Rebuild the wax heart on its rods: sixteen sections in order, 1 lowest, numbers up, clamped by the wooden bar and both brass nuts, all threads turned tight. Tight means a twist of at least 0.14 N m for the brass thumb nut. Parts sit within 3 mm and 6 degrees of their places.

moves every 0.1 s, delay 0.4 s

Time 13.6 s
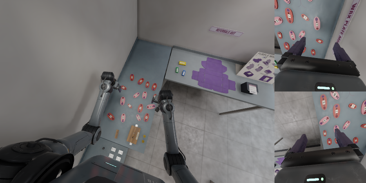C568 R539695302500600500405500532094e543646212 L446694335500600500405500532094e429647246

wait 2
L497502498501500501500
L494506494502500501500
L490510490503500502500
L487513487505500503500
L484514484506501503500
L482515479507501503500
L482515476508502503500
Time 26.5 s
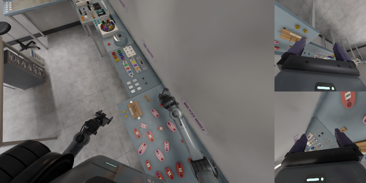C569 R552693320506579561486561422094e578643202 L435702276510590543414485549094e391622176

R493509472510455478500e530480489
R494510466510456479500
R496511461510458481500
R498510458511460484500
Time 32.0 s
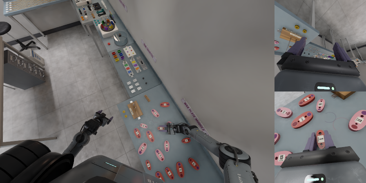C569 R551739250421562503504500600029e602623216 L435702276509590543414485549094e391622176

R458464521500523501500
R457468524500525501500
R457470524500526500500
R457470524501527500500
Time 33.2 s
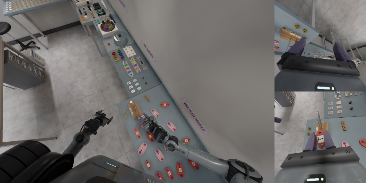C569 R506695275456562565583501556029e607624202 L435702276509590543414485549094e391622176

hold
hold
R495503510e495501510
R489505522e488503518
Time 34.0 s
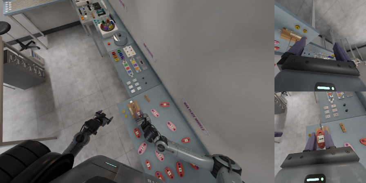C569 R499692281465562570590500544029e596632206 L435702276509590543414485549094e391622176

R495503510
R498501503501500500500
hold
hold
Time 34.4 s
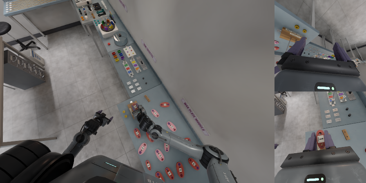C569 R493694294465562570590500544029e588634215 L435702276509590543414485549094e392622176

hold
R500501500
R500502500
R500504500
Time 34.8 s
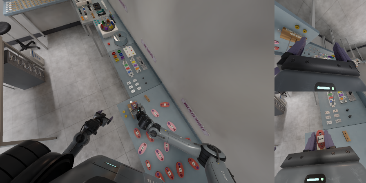C569 R491695297465561571590500544029e586635217 L435702276509590543414485549094e391622176

R500505500
R500505500502501500500
R500505500503501499500
R499504499504500498500
R500504499505500498500
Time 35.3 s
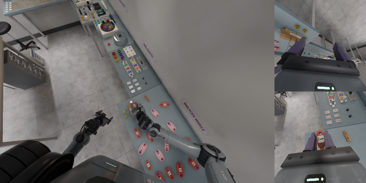C569 R491697297465561571590500544029e586635217 L435702276509590543414485549094e391622176

R500505499504500499500
R500505499503500499500
R500505500502500499500
R500505500
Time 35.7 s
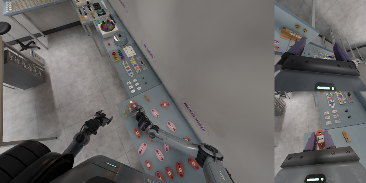C569 R491698296467558574590496544029e584636216 L435702276509590543414485549094e391622176

R500505500
R500505500
R499505500497500501500
R500505500495500502500
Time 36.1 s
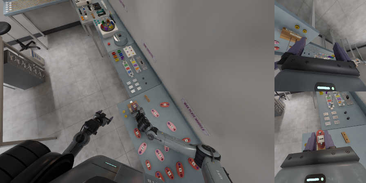C569 R491701296467556576590493543029e582637216 L435702276509590543414485549094e391622176

R500503501
R500501501499500501500
hold
hold
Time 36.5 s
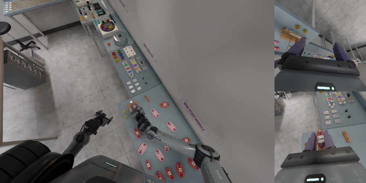C569 R491703296467557575590495543029e581637216 L435702276509590543414485549094e391622176

R501513500497500500500
R500526500495500501500
R500533500
R500536500
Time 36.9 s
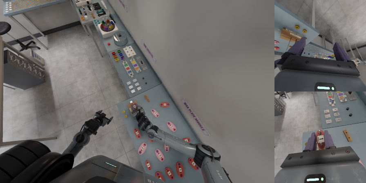C569 R491704297466558574590497544029e582637216 L435702276509590543414485549094e391622176

R500538500
R500537499
R500536499
R500534500
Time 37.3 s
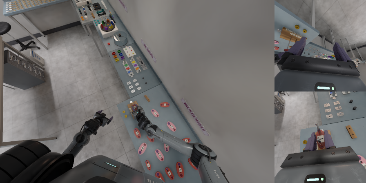C569 R491715297466561571590500544029e579639216 L435702276509590543414485549094e391622176

R500527500
R500517500500500500515
R501508500
hold
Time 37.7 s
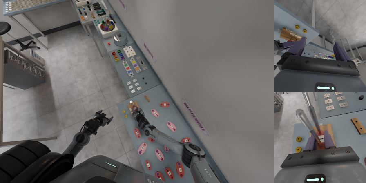C569 R491731297465561571590500544029e569642216 L435702276509590543414485549094e391622176

hold
R500500500
hold
hold
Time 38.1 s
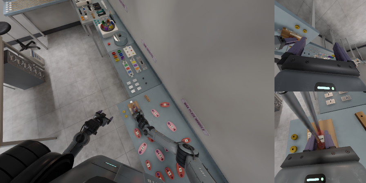C569 R491738297465561571590500544029e562644216 L435702276509590543414485549094e391622176

hold
R505496491500500500509
R510490480
R516485468
R518482460
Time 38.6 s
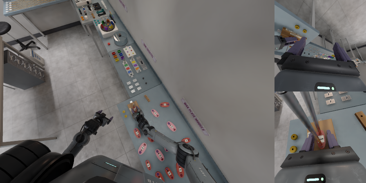C569 R491738297465561571590500544044e562644216 L435702276509590543414485549094e391622176

R518484452
R517487447500501500500
R514491443
R512495443500501500500
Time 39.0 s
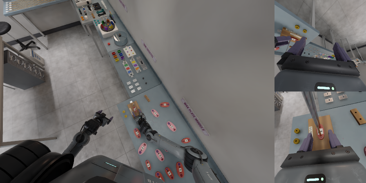C569 R496733286466561571590500544053e571643211 L435702276509590543414485549094e391622176

R511496443500502501500
R512497442
R512497442500501500500
R512497443
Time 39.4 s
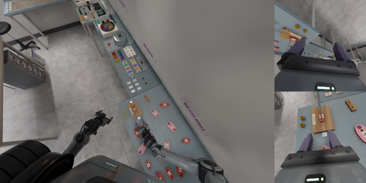C569 R503728263466562571590500543053e585641198 L435702276510590543414485549094e391622176

R511499443501502500500
R511500442
R512501442500502500500e499496474
R512503444
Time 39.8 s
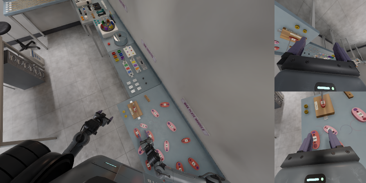C569 R508726240467562571591501541053e590638184 L435702276510590543414485549094e391622176

R512504444500501500500
R511504444500502500500
R511505447
R509505454500501500500
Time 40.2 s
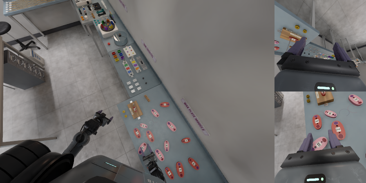C569 R514726212469562573592501539053e591636171 L435702276509590543414485549094e391622176

R507504467
R504502478500501499500e493496483
R502501490e496497488
hold
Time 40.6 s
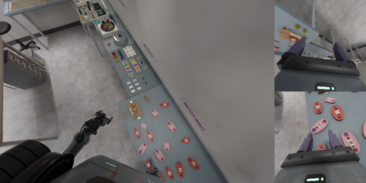C569 R518728190470562573593501537053e588634159 L435702276509590543414485549094e391622176

R501501501500500500500
hold
R500502500
R500509500
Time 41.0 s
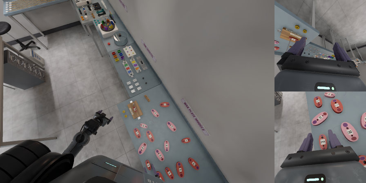C569 R520729179472562573593500536053e585633152 L435702276509590543414485549094e391622176

R500517501
R500523501
R501526500500500500460
R500522499500500500460
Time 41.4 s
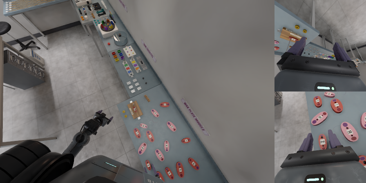C569 R520730180472562573593500536053e585633152 L435702276509590543414485549094e391622176

R500515499500500500460
R500508500499500500460
R501503500499500500464
hold
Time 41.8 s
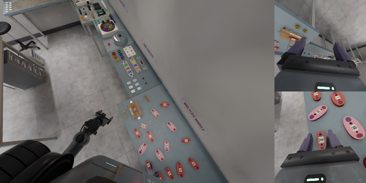C569 R520740180471561574593500536053e577637152 L435702276509590543414485549094e391622176

hold
hold
hold
hold
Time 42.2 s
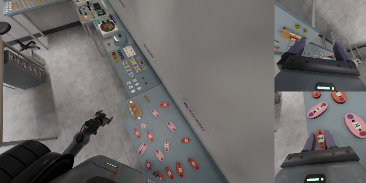C569 R520742180471561574593500536035e573638151 L435702276509590543414485549094e391622176

R500491502
R500478505
R498465513500499500500
R495458522
R491460536
R488466546501499500500e522494522
R486472552e516498524
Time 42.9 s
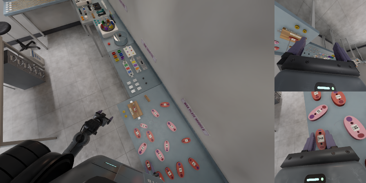C569 R520737181471562573593500536035e579636152 L435702276509590543414485549094e391622176

R487477554e512500523
R487478554500499501500
R486478554
R486478554501499500500
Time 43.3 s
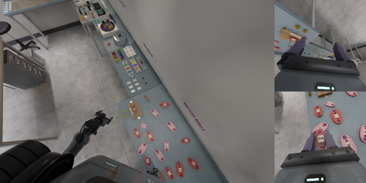C569 R517721195471562573593500537035e592632159 L435702276509590543414485549094e391622176

R486478554501498500500
R486477554
R487477554500499500500e500505530
R487478554e498504532
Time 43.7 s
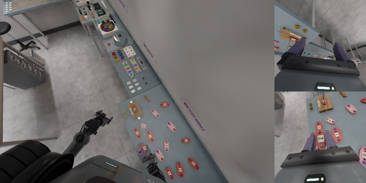C569 R511711219470562573592500538035e596632169 L435702276509590543414485549094e391622176

R487478555500499500500e497503532
R486479554e495503533
R486482554500499501500
R486489556500498501500
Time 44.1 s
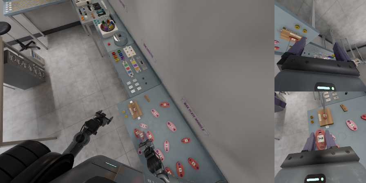C569 R505701243468561572592500540035e597634180 L435702276509590543414485549094e391622176

R487497557
R487504553500499500500
R488509545500499500500
R492509533
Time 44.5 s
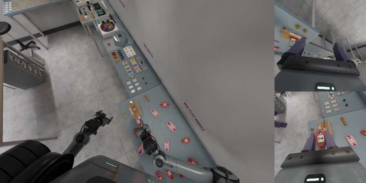C569 R499692267467561572591500541035e594635195 L435702276509590543414485549094e391622176

R495506522
R498503511
R499501503
hold
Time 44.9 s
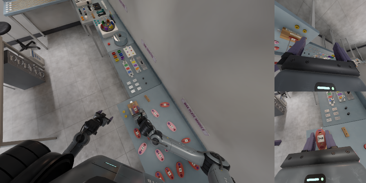C569 R493693290466561571590500543035e588636209 L435702276509590543414485549094e391622176

hold
hold
R500501499
R500503499
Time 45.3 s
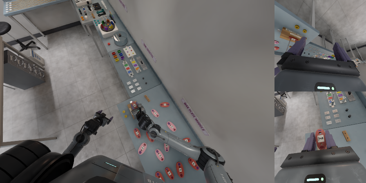C569 R492695296466561571590501543035e585637213 L435702276509590543414485549094e391622176

R500504499
R499504500
R499505500502500499500
R500505499503500499500
R500505499504500499500
